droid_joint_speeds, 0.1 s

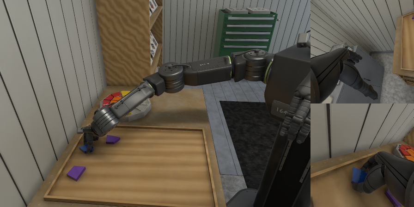R joints 80 45 -95 49 49 -74 125, 644 -532 22, 33 -7 -94, -21 -98 0, 22, tips 12 15 104, 13 61 105, 6 37 55, -8 34 50, -18 33 45. L joints 154 29 -113 120 107 -71 84, 409 43 340, 0 0 -100, -100 0 0, 81, tips 13 10 103, 18 -89 104, 3 -90 105, -11 -90 102, -24 -88 86. Torso joints 663. Base. Camera 838 131 586, -54 -67 -51, -77 64 -1

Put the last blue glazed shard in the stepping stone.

[0.00, 0.00, 0.00, 0.00, 0.00, 0.00, 0.00, 0.92, 0.000, 0.000, 0.000, 0.000, 0.000, 0.000, 0.000, 0.010, -0.015, 0.005, 0.008, -0.016, -0.004, 0.011, -0.011, 0.00, 0.00, 0.00, 0.00, 0.00, 0.00, 0.00, 0.00, 0.000, 0.000, 0.000, 0.000, 0.000, 0.000, 0.000, 0.000, 0.000, 0.000, 0.000, 0.000, 0.000, 0.000, 0.000, 0.000, 0.000, 0.000, 0.00]
